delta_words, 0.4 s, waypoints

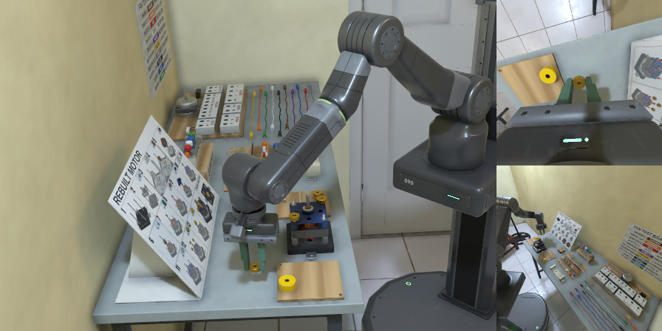R -55 767 971, 0 100 0, -98 0 18, 24. Base. Camera 826, -4 47 88, 100 9 0

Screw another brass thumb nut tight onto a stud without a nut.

R right 27 up 38 away 52 ccw 32 close 7 B500500500
